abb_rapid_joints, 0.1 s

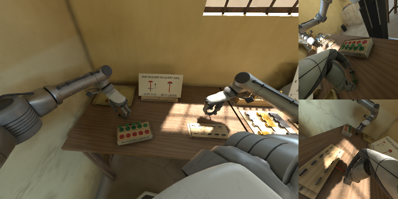R joints -43 65 42 114 112 -80 -55, 271 -581 869, -10 9 -99, 62 78 1, 0, tips 19 45 122, 20 57 123, 7 48 69, -11 46 62. L joints 87 8 -76 58 124 -81 -88, 575 -156 872, 0 0 -100, 86 51 0, 55, tips 13 -15 135, 26 -86 135, 7 -87 135, -11 -43 71. Torso joints 682. Base. Head -34 43. Camera 122 -51 1386, 60 -41 -68, -57 -82 0
T_ROB_R: MoveAbsJ [-42.9,65.2,42.2,113.8,111.9,-80.1,-55.0], vmax, fine, tool0;
T_ROB_R: g_MoveTo 0.0;
T_ROB_R: Set_thumb [18.8,45.1,122.2];
T_ROB_R: Set_index [19.6,56.8,123.1];
T_ROB_R: Set_middle [7.3,48.1,69.5];
T_ROB_R: Set_ring [-10.7,46.3,61.8];
T_ROB_L: MoveAbsJ [86.7,8.3,-76.3,58.3,123.5,-81.4,-88.1], vmax, fine, tool0;
T_ROB_L: g_MoveTo 54.9;
T_ROB_L: Set_thumb [12.8,-15.4,134.5];
T_ROB_L: Set_index [25.7,-86.2,135.3];
T_ROB_L: Set_middle [6.7,-86.8,135.5];
T_ROB_L: Set_ring [-10.6,-43.2,71.3];
Set_torso [682.4];
Set_base [0.0,0.0,0.0];
Set_head [-34.5,43.0];

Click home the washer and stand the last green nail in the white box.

T_ROB_R: MoveAbsJ [-43.3,64.6,41.9,112.3,111.5,-81.0,-56.9], vmax, fine, tool0;
T_ROB_R: Set_thumb [17.8,50.1,120.2];
T_ROB_R: Set_index [20.4,53.7,121.6];
T_ROB_R: Set_middle [7.3,48.1,69.4];
T_ROB_R: Set_ring [-10.7,46.4,61.8];
T_ROB_L: MoveAbsJ [86.7,8.3,-76.3,58.2,123.5,-81.5,-88.1], vmax, fine, tool0;
T_ROB_L: g_MoveTo 55.1;
T_ROB_L: Set_thumb [12.5,-15.2,134.5];
T_ROB_L: Set_index [25.7,-86.4,135.4];
T_ROB_L: Set_ring [-10.6,-43.2,71.4];
